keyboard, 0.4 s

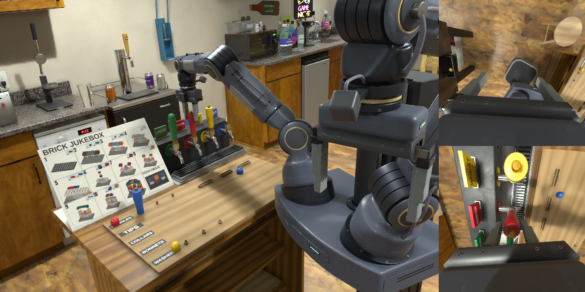R -156 439 1423, 0 100 0, 78 0 -63, 43. L 166 246 396, 0 100 0, -73 0 69, 110. Base. Camera 674, -3 38 93, 100 8 0

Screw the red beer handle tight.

R> q48
